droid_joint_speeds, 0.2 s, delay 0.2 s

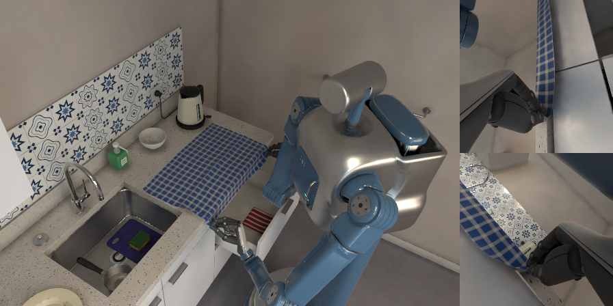R joints 12 -3 147 90 94 -114 -115, 35 -632 924, 66 -65 -38, 48 -2 88, 0, tips 21 60 176, 34 69 177, 8 70 178, -15 61 80, -31 59 72. L joints 34 9 -117 70 -114 -72 87, 452 -232 889, 87 -48 12, 46 70 -55, 0, tips 20 -59 176, 33 -67 177, 9 -70 178, -14 -61 79, -31 -59 72. Torso joints 607. Camera 726 867 2432, -21 -70 -68, -97 25 5

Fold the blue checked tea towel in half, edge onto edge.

[-0.01, 0.04, 0.00, 0.05, -0.02, -0.02, 0.34, 1.00, 0.000, 0.000, 0.000, 0.000, 0.000, 0.000, 0.000, 0.000, 0.000, 0.000, 0.000, 0.000, 0.000, 0.000, 0.000, 0.10, 0.17, 0.00, 0.39, 0.21, 0.16, 0.39, 1.00, 0.000, 0.000, 0.000, 0.000, 0.000, 0.000, 0.000, 0.000, 0.000, 0.000, 0.000, 0.000, 0.000, 0.000, 0.000, 0.000]
